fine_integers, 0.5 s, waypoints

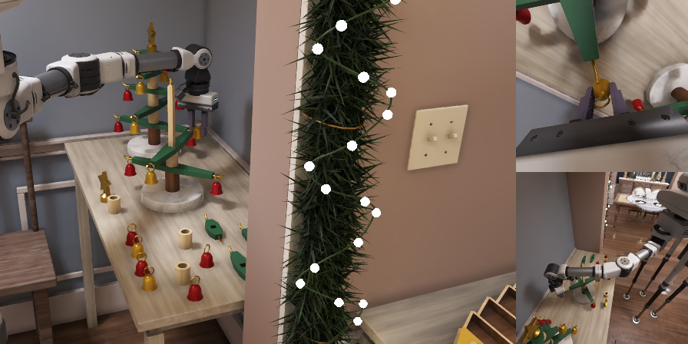R 923 126 153, 0 -2 -100, -35 94 -2, 28. Base. Camera -274 -1118 800, 70 59 -41, 66 -75 4
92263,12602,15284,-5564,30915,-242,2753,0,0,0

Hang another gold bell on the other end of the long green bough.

89722,11711,14784,-3784,31280,-120,129,-61,33,0
